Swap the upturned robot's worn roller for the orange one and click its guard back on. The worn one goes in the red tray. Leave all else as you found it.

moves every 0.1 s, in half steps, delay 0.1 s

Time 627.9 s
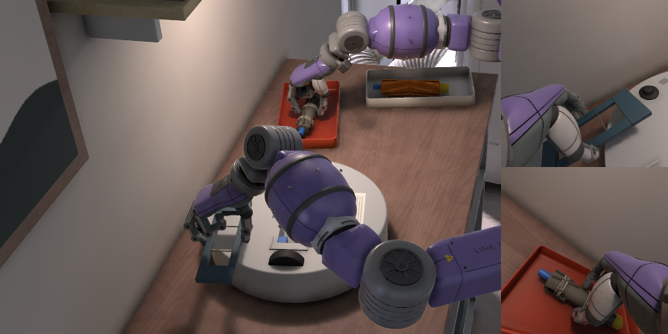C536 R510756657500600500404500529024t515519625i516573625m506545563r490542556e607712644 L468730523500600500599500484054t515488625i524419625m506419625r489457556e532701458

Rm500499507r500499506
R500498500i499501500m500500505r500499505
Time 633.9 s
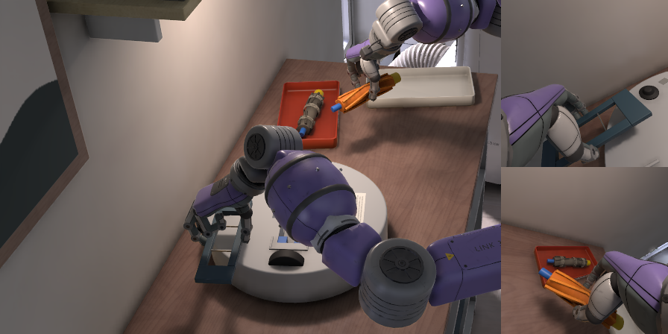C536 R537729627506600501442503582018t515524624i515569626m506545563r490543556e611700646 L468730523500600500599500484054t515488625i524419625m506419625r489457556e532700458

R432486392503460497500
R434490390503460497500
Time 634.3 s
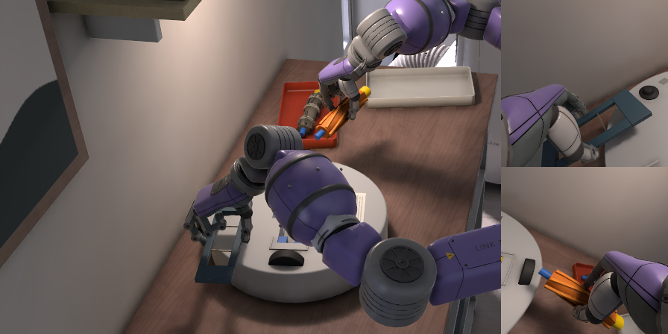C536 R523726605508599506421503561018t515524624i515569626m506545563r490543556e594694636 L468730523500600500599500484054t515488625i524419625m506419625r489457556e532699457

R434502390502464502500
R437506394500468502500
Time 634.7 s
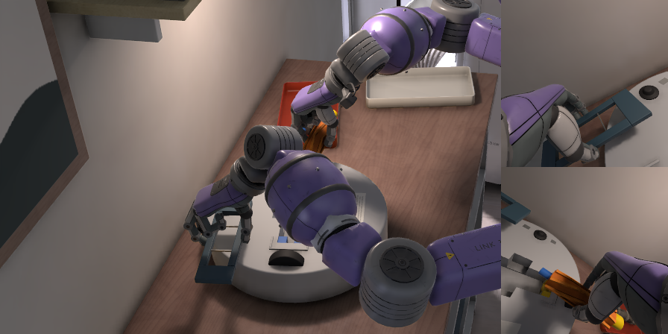C536 R509726581506599509408502539018t515524624i515569626m506545563r490543556e580693622 L468730523500600500599500484054t515488625i524419625m506419625r489457556e532699457

R443532404491474506500
R452536415487480505500
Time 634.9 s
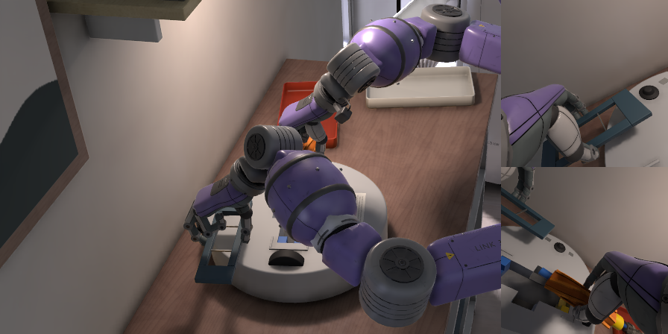C536 R503729570504600508404501528018t515524624i515569626m506545563r490543556e574694615 L468730523500600500599500484054t515488625i524419625m506419625r489457556e532699457

R466534440487486505500
R480524466491492504500
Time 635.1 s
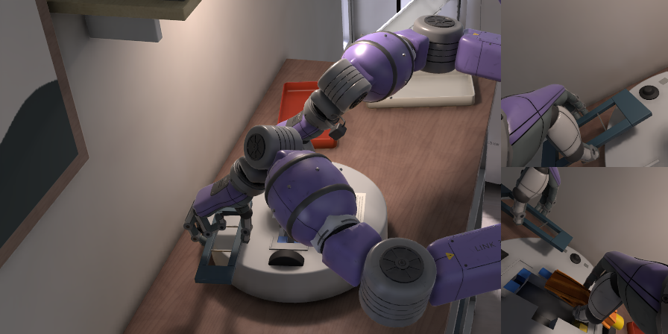C536 R498732561502600505402501520018t515524624i515569626m506545563r490543556e571697610 L468730523500600500599500484054t515488625i524419625m506419625r489457556e532699457

R491512486495496503500
hold
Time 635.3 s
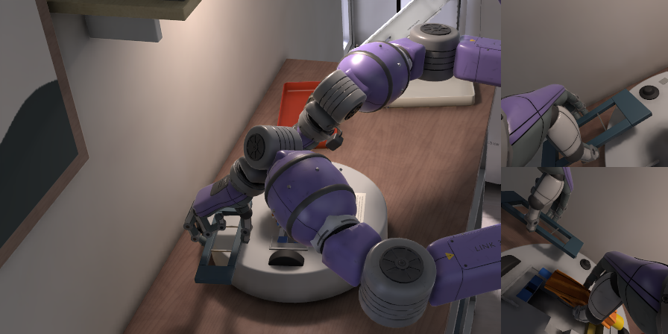C536 R495735557501600501401501517018t515524624i515569626m506545563r490543556e570699608 L468730523500600500599500484054t515488625i524419625m506419625r489457556e532699457

hold
R500500502
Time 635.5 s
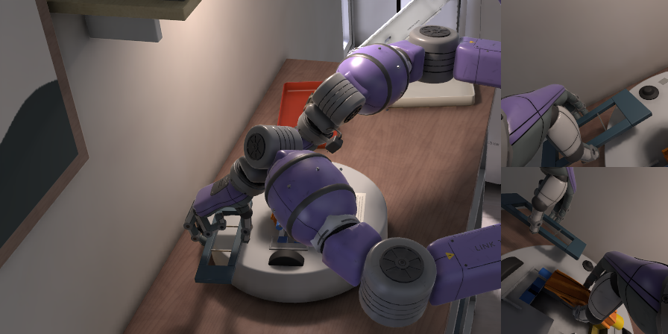C536 R495736556500600500401500516018t515524624i515569626m506545563r490543556e569699608 L468730523500600500599500484054t515488625i524419625m506419625r489457556e532699457

R500502502
R508512500
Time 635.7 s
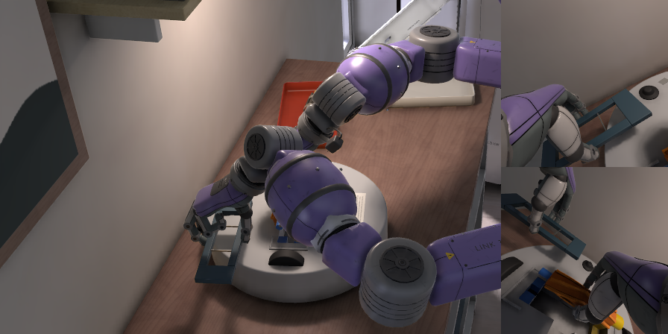C536 R495736556500600500401500516018t515524624i515569626m506545563r490543556e570699608 L468730523500600500599500484054t515488625i524419625m506419625r489457556e532699457

R516524496
R518534496502502500500
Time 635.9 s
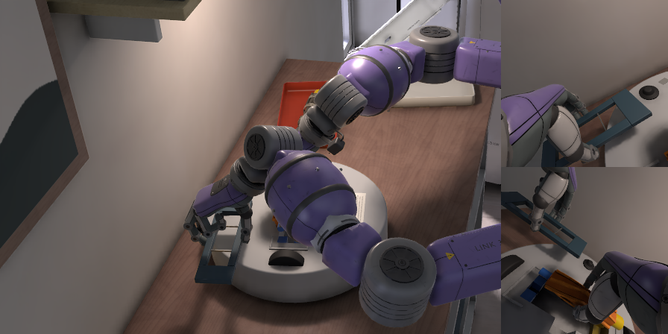C536 R496737556500600500401500516018t515524624i515569626m506545563r490543556e570700608 L468730523500600500599500484054t515488625i524419625m506419625r489457556e532699457

R516538496
R510536498
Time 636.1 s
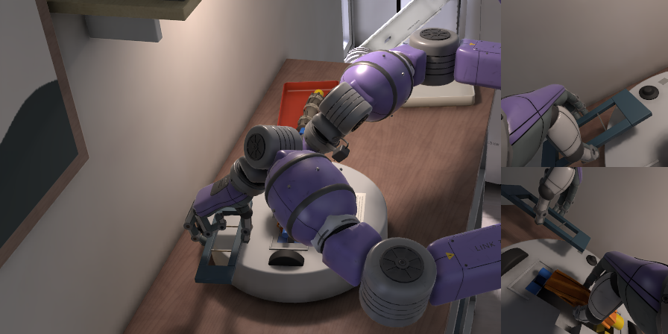C536 R498741555500600501401500517018t515524624i515569626m506545563r490543556e570701609 L468730523500600500599500484054t515488625i524419625m506419625r489457556e532699457

R504530499
R500526500
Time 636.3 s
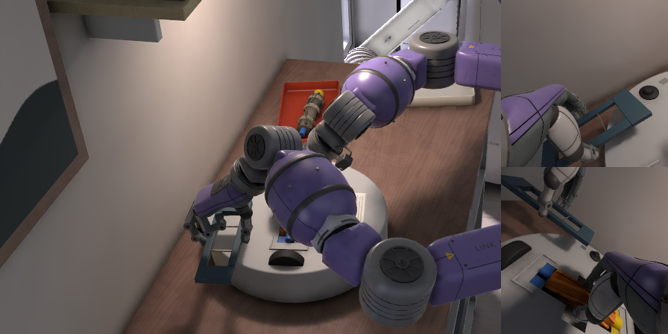C536 R498745555500600501401500517018t515524624i515569626m506545563r490543556e570703610 L468730523500600500599500484054t515488625i524419625m506419625r489457556e532699457

R500524500t501511498i502489497
R500516500t501504499i501496499 Lt504460489
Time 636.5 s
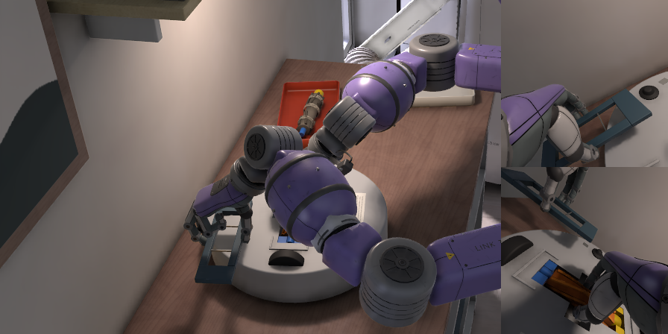C536 R498747555500600501401500517018t515523624i515569626m506545563r490543556e571705610 L468730523500600500599500484054t515488625i524419625m506419625r489457556e532699457

R500508500t500499500i500501500
Rt500499500
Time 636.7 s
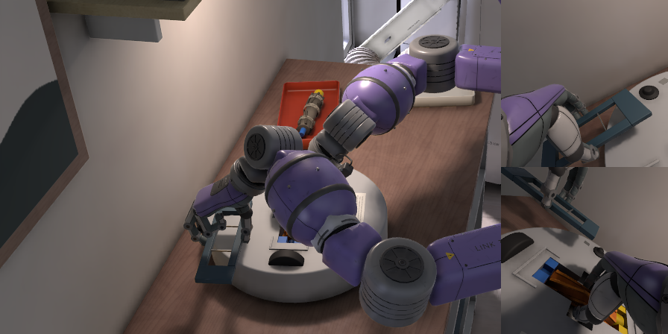C536 R498749555500600501401500517019t515523624i515570625m506545563r490543556e571706610 L468730523500600500599500484054t515488625i524419625m506419625r489457556e532699457

Rt500498500i499502500
Rt500498500i500503500
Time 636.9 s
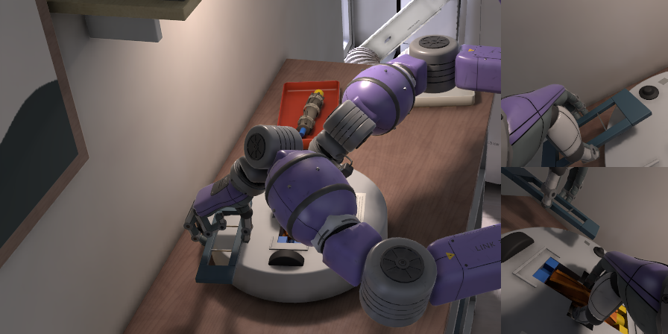C536 R498749555500600501401500517021t515522624i515571625m506545563r490543556e571706610 L468730523500600500599500484054t515488625i524419625m506419625r489457556e532699457

Rt500496500i500504500
Ri500504500
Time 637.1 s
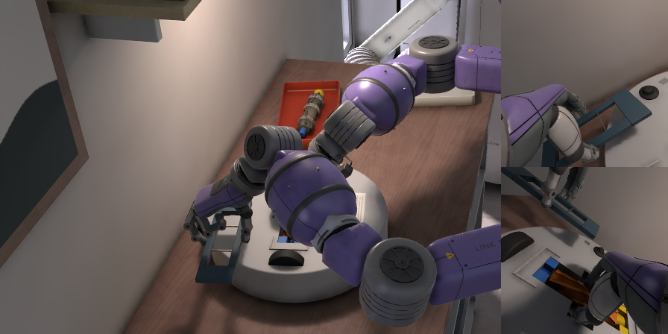C536 R498749555500600501401500517022t515521624i514571625m506545563r490543556e571706610 L468730523500600500599500484054t515488625i524419625m506419625r489457556e532699457

R500498500t500495500i500505500
R500488500t500494500
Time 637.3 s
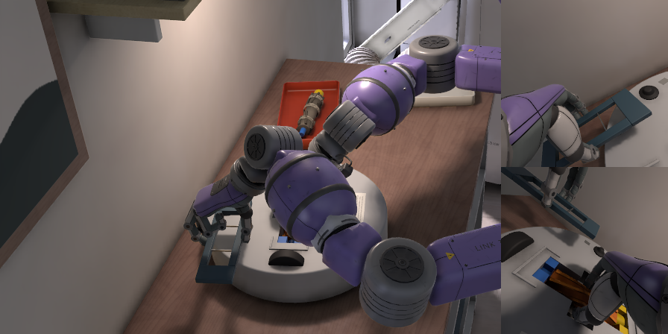C536 R498749555500600501401500517021t515521624i515571625m506545563r490543556e571706610 L468730523500600500599500484054t515488625i524419625m506419625r489457556e532699457

R500472502i500506500
R501450506t501494500
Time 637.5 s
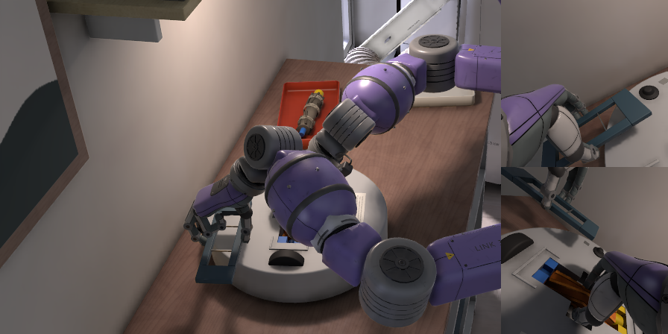C536 R498747555500600501401500517026t515518624i515573625m506545563r490543556e571705610 L468730523500600500599500484054t515488625i524419625m506419625r489457556e532699457

R503434514t500498500i500505500m500499503r500499502
R507426539t500495500i500507500m500499507r500499505
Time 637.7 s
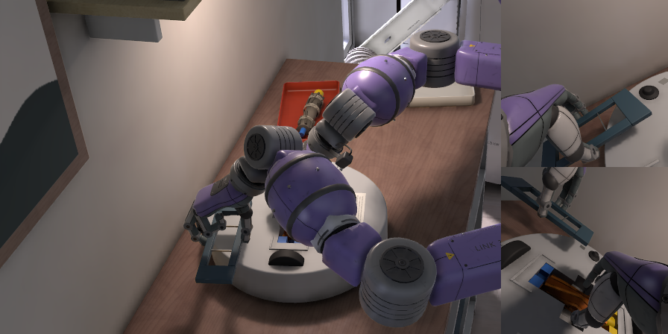C536 R499742556500600501401500517031t515515624i515577625m506545563r490543556e571703610 L468730523500600500599500484054t515488625i524419625m506419625r489457556e532699457

R512428569t500490500i500511500m500498507r500499506 L502500502
R515436591t500486500i500513500m500500506r500499506 L511500512
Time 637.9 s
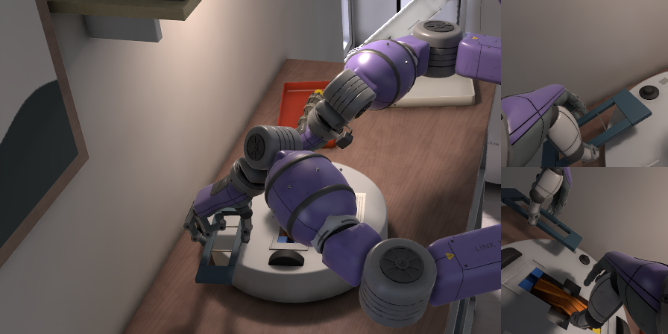C536 R499734561500600501401500517035t515513624i515582625m506544567r490542559e572699612 L468730523500600500599500484054t515488625i524419625m506419625r489457556e532699457

R517446601m500500505r500499505 L524502525500502500500
R519458609r500499504 L546502549
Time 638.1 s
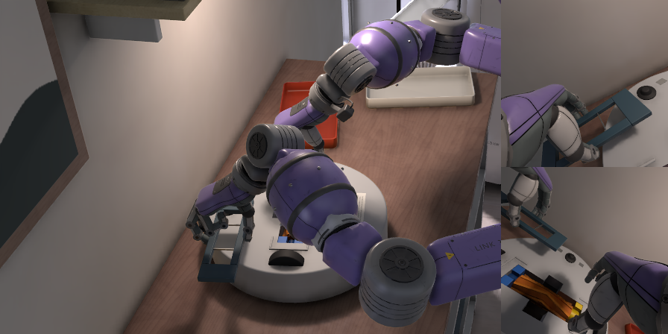C536 R501727571500600501401500517048t515504625i515590625m506543571r490541563e576696618 L469730525500600500599500484054t515488625i524419625m506419625r489457556e532699458

R520472612 L567502569
R519482617498500498500m500500501 L581502584
